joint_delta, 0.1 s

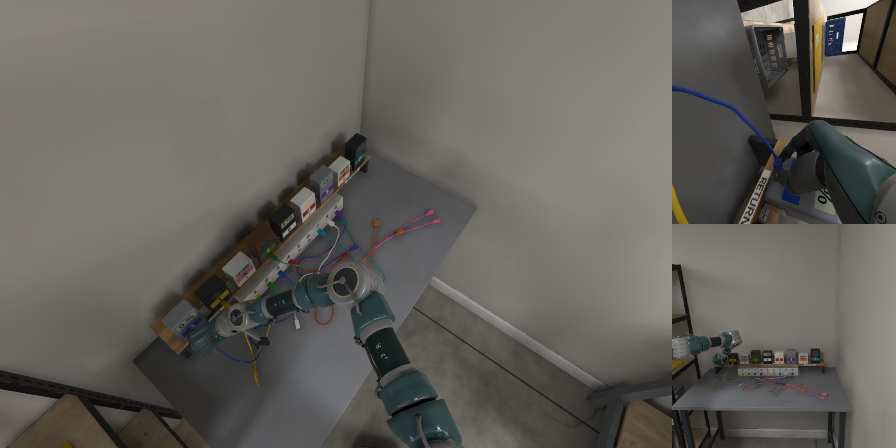R joints 78 65 -112 77 -23 6 52, 644 -399 125, 62 -33 -72, 46 89 -2, 1, tips 16 35 125, 16 59 126, 7 45 63, -10 43 56, -22 42 51. Torso joints 812. Base. Camera 225 -186 1119, 7 -55 -83, -99 -13 0

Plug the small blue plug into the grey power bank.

R473504540493509519484499t501510497i501489497m500500500r501500500l500500500 B500500500
